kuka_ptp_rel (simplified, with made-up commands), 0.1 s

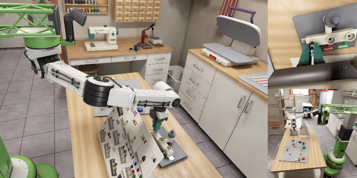R joints 63 95 -109 77 -80 73 2, 832 -226 91, 0 0 -100, 16 -99 0, 13. Torso joints 463. Base. Camera 466 -865 769, 28 80 -53, 96 -29 7

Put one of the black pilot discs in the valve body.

PTP_REL {A1 -0.04, A2 -0.29, A3 -0.20, A4 0.00, A5 -0.24, A6 -0.27, A7 0.10}
GRIP(0.0)
